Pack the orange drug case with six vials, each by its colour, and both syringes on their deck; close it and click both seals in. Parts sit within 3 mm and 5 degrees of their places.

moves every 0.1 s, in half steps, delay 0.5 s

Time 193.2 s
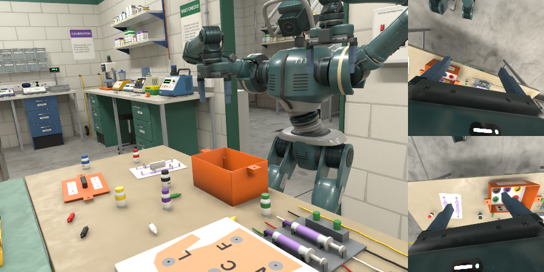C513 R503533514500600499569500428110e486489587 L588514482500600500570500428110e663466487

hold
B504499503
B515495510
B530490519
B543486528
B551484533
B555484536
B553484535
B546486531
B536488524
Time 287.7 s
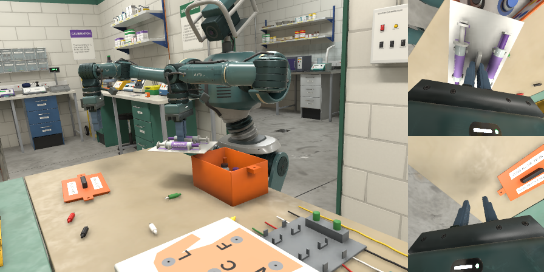C513 R390555541500600500505500400030e401502615 L478562484499600501456500410007e543510447

L530496462500526500500
L515498479498514499500
hold
hold
hold
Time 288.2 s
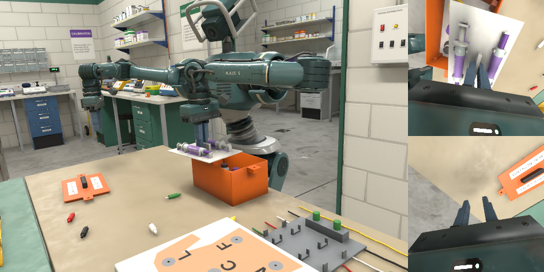C513 R390555541500600500505500400030e401503615 L494561465500600500422500437007e566512446

L516504512501500503500
L532508521501502505500
L541510525502500508500
L541512525502500508500
L536510522501500505500
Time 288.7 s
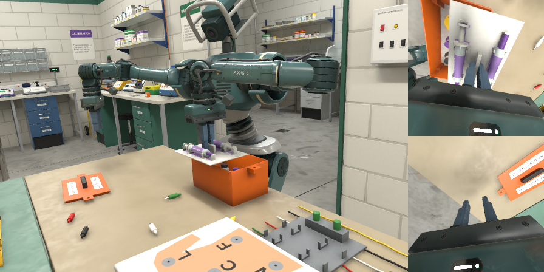C513 R390555541500600500505500400030e401502615 L496560462500600500418500442007e568512446

L527508516501500503500
L517512510
L510514503
L510510499
L513504498
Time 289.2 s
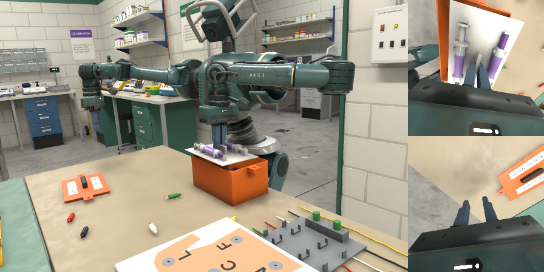C513 R390555541500600500505500400030e401502615 L505563468494600501418495443007e581514449

L510504499
L504506498
L503508499500500500500
L502508501
L501510503501500498500
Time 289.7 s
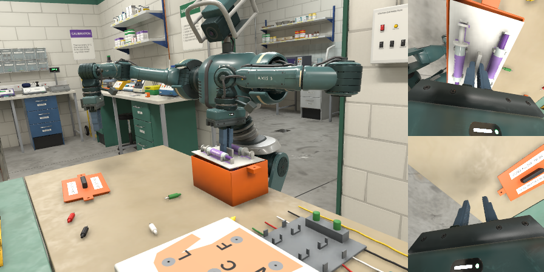C513 R390555541500600500505500400030e401502615 L509566469493600501418495443007e584515451

L501514503
L499514502501500491500
L497512501499500486500
L497508501500500488500
hold
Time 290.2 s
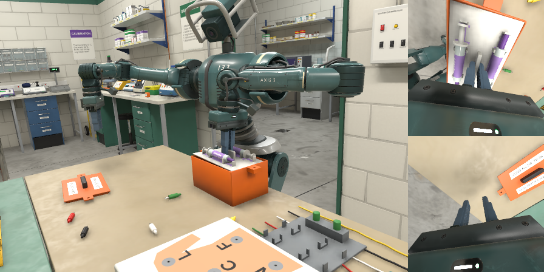C513 R390555541500600500505500400030e401502615 L510568469493600500418494442007e586516451

hold
L500508500
L499520502e498498499
L499522502
L497518501500500500510
